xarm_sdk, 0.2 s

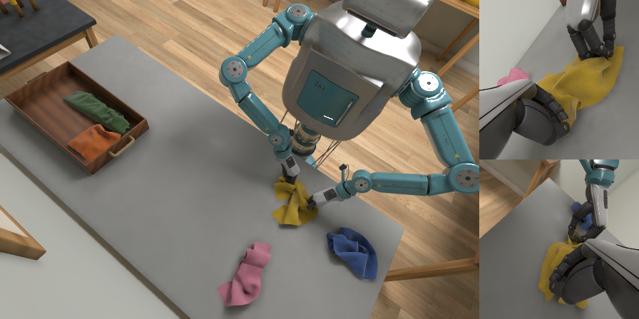R 376 47 813, 0 0 -100, 27 96 0, 0, tips 16 44 121, 21 53 123, 4 56 123. L 409 203 813, 1 0 -100, -84 54 0, 0, tips 16 -42 122, 21 -56 123, 4 -58 124. Base. Camera 938 69 1792, -44 -20 -87, -59 80 12
right.set_servo_cartesian([376.3, 46.7, 813.5, -180.0, -0.2, 164.2])
right.set_gripper_position(0)
right.move_thumb(15.6, 43.7, 121.3)
right.move_index(20.7, 53.0, 123.2)
right.move_middle(4.1, 56.3, 123.2)
left.set_servo_cartesian([409.1, 203.5, 813.3, -179.8, 0.2, -123.0])
left.set_gripper_position(4)
left.move_thumb(15.9, -41.7, 121.9)
left.move_index(21.1, -56.5, 123.5)
left.move_middle(4.4, -57.8, 123.8)
base.move(0.0, 0.0, 0.0)

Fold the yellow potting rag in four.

right.set_servo_cartesian([376.3, 45.3, 810.6, -179.7, -0.3, 164.1])
right.move_thumb(16.0, 46.8, 120.2)
right.move_index(20.7, 49.0, 122.2)
right.move_middle(4.1, 55.7, 123.4)
left.set_servo_cartesian([407.7, 204.1, 810.5, -180.1, 0.2, -123.0])
left.set_gripper_position(0)
left.move_thumb(15.9, -46.7, 119.9)
left.move_index(20.3, -51.9, 122.6)
left.move_middle(4.4, -55.8, 123.8)
